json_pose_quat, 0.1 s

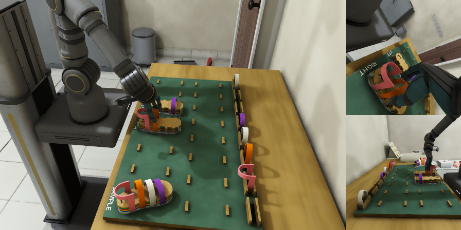R 318 -53 82, 25 1 -97, 0 100 1, 51, tips 12 7 105, 17 71 106, 3 71 105. Base. Camera 448 -791 650, -8 79 -61, 99 10 1
{"arm": {"position": [0.318, -0.053, 0.082], "rotation": [0.125, 0.003, 0.992, 0.004], "gripper": 0.051, "thumb": [0.012, 0.007, 0.105], "index": [0.017, 0.071, 0.106], "middle": [0.003, 0.071, 0.105]}, "base": [0.000, 0.000, 0.000]}

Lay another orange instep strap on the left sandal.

{"arm": {"position": [0.320, -0.053, 0.108], "rotation": [0.121, 0.011, 0.993, 0.003]}}
